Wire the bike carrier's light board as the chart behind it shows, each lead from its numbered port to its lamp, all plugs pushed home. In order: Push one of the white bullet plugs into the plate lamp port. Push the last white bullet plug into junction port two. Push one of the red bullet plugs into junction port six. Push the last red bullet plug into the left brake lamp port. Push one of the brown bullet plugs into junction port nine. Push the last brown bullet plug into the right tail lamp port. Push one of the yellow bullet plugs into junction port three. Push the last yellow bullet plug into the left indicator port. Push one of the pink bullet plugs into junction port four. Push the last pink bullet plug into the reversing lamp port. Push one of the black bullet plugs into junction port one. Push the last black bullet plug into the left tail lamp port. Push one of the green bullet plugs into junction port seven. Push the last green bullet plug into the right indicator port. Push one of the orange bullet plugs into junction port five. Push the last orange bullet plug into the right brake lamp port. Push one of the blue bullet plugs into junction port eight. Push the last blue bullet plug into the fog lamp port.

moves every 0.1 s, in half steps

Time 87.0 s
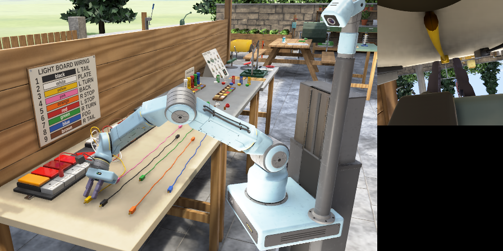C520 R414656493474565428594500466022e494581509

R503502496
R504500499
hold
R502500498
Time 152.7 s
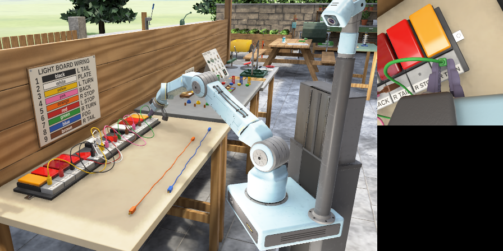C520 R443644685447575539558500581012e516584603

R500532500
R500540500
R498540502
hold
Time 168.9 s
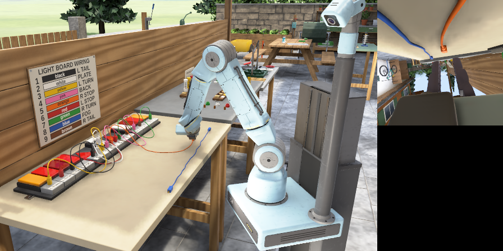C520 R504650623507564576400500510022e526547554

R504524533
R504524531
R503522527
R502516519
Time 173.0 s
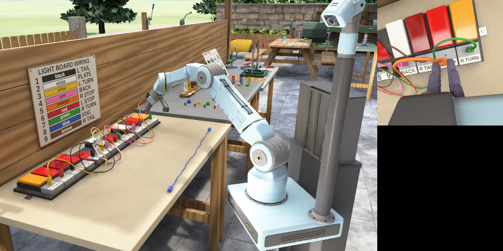C520 R441632669446581522537500593012e521574599

R486538508506514509500
R491526502
R496512499
R500504500500500500500
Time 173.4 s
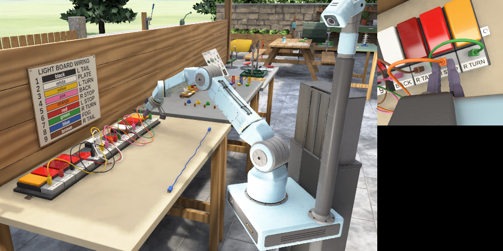C520 R438640671443577529545500589012e520576600

R500500500
hold
R500502500
R502510500502500502500
R502518500503500505500
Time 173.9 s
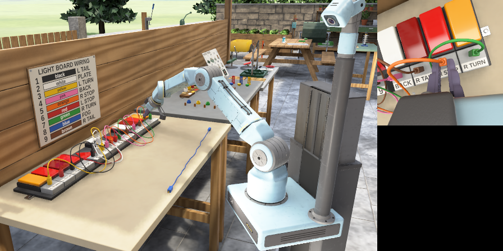C520 R438641671443576530545500589012e520576600

R502520502
R500518502
R500520500
R502524500
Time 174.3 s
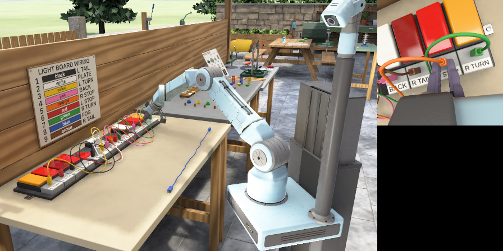C520 R438644671441575531546499589012e521577601

R500530500
R498536500
R500524500
R500522500
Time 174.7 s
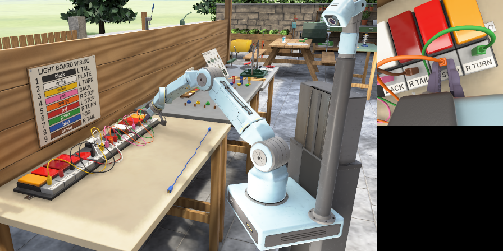C520 R438646671440574531546499589012e521578602

R500512500
R500502500
R500500500
hold
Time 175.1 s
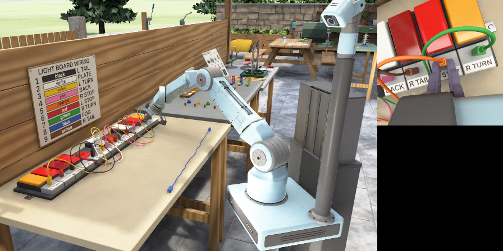C520 R438646671441575530546500589012e521578602

hold
R500500500500500500510
R500500500500500500507
hold
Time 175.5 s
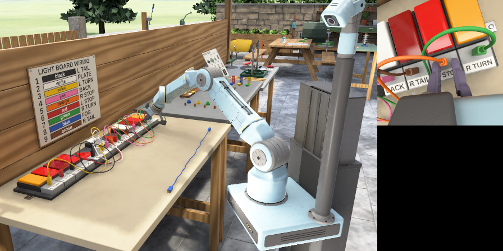C520 R438646671441575530545500589019e521578602

hold
R500496498
R503492494
R506486491
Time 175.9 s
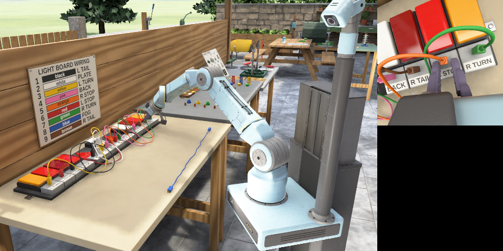C520 R438645670441575530546500589019e521577602

R510480492
R518470489500498498500
R527452485497494493500
R530440481494486487500
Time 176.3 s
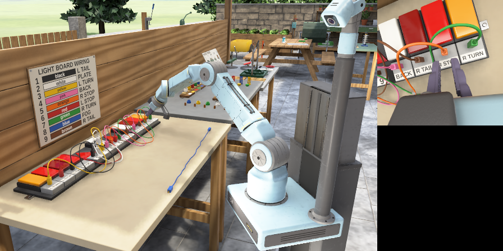C520 R443637668443577528542499591019e524571599

R530438481492474480500
R536442483489466473503
R544448482490464467500
R553462480492462466500
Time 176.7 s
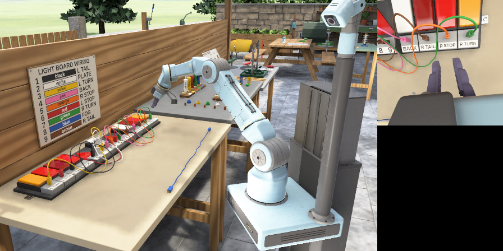C520 R452625663456589510519498598022e527568598

R561478477492460466500
R571492479495460464500
R575502480499460463500
R577508482501460464500
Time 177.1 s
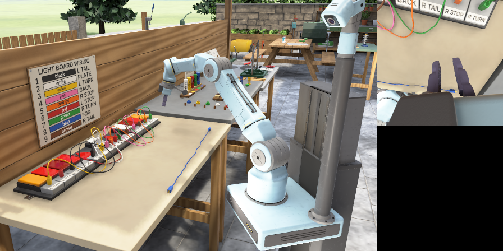C520 R467623659479598499489499599022e529567598

R577514482503460466500
R578516485507460465500
R578516485511460465500
R576516486512462468500
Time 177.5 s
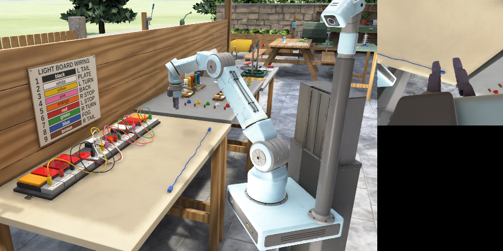C520 R484626656504600503461499592022e531562593

R574514488514462468500
R574514488516460469500
R572516488518460471500
R574516488520462471500
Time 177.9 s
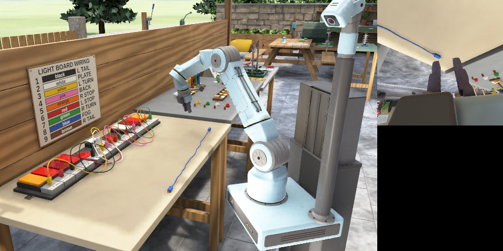C520 R500630654523595521435499576022e535554585

R571514490523462474500
R571516491525462476500
R567518493527462479500
R562526498529462479500
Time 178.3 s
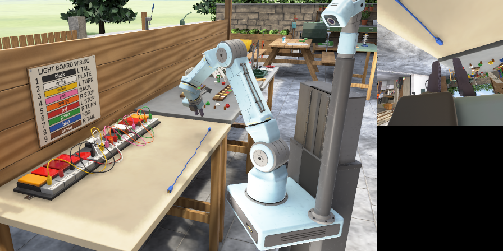C520 R515634652529584546416499555022e540547575

R555534501530462481500
R540538504527466485500
R523538507520472490500e461508482
R513538509518476493500e444518483
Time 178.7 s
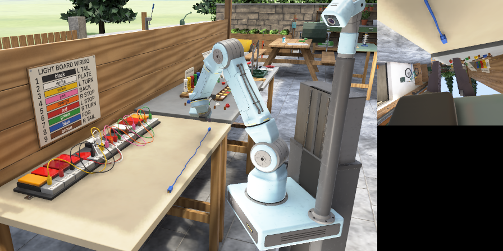C520 R522642654523570567406500533022e536546570

R509536508515482495500e445524489
R506532509511486496500e459524502
R502524509507492497500
R499512504
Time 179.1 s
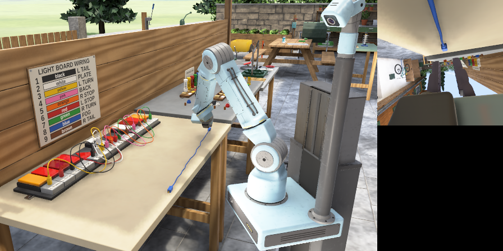C520 R523649655519565574403500525022e527551570

R498502502502498500500
R500500500
hold
R500500500
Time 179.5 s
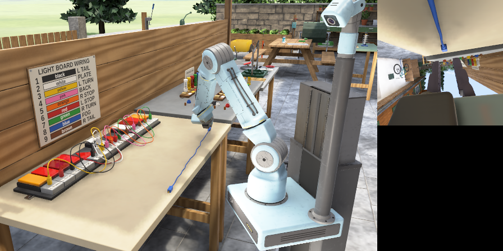C520 R523649655518565574403500524022e527551570

R501502504
R504510513
R506518524
R508522530500502500500
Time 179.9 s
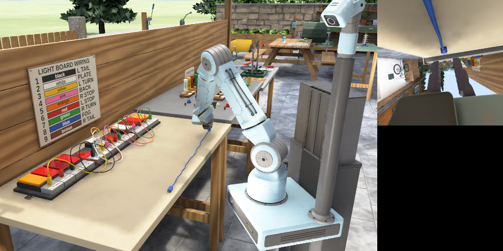C520 R524651659518565574403500524022e526553573

R508524532
R508524530
R508522524
R503514515
